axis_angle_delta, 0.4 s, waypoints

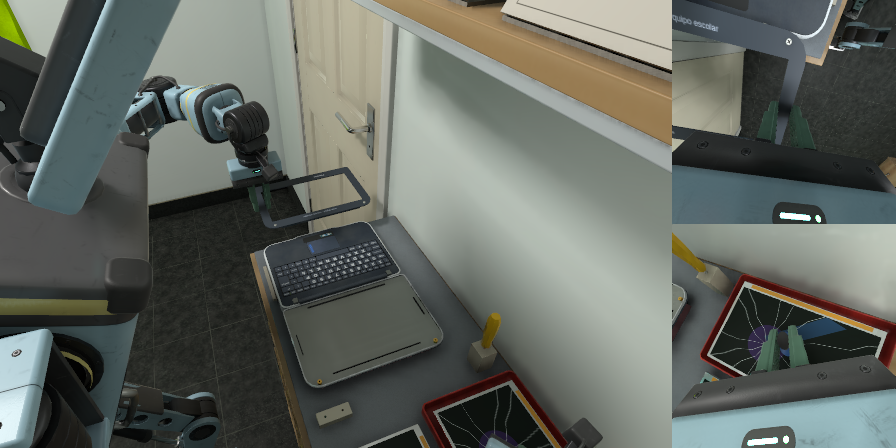R 584 -371 68, 54 36 -76, 56 -83 0, 13. L 369 294 89, 0 0 -100, -100 0 0, 17. Base. Camera 290 -484 663, 24 72 -65, 94 -35 -3

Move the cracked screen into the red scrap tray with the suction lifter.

right position: 0.2 0.0 -1.7; rotation: 0.08 -0.83 0.56 0.1; gripper: 0.0
left position: 0.0 0.0 0.0; rotation: -0.01 -1.00 -0.04 0.1; gripper: 0.0
base: 0.0 0.0 0.0
